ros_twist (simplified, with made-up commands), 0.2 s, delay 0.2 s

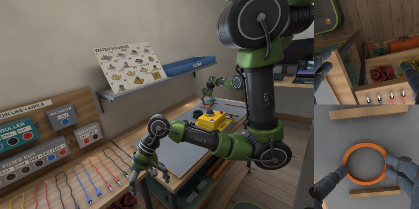R 644 -506 34, -2 0 -100, -100 0 2, 58, tips 0 -38 145, 12 37 146, -12 37 146. L 298 457 124, -1 1 -100, 33 94 1, 109, tips 0 64 146, 12 -63 147, -12 -63 147. Base. Camera -73 655 586, 74 -58 -35, -65 -74 -16

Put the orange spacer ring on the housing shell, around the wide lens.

right_twist: {linear: {x: -0.023, y: 0.028, z: 0.066}, angular: {x: 0.00, y: -0.01, z: 0.05}}
right_gripper: {position: 0.043}
right_thumb: {thumb_x: 0.000, thumb_y: 0.000, thumb_z: 0.000}
right_index: {index_x: 0.000, index_y: 0.000, index_z: 0.000}
right_middle: {middle_x: 0.000, middle_y: 0.000, middle_z: 0.000}
left_twist: {linear: {x: 0.002, y: -0.001, z: 0.000}, angular: {x: 0.00, y: 0.00, z: 0.00}}
left_gripper: {position: 0.110}
left_thumb: {thumb_x: 0.000, thumb_y: 0.000, thumb_z: 0.000}
left_index: {index_x: 0.000, index_y: 0.000, index_z: 0.000}
left_middle: {middle_x: 0.000, middle_y: 0.000, middle_z: 0.000}
cmd_vel: {linear: {x: 0.000, y: 0.000}, angular: {z: 0.00}}
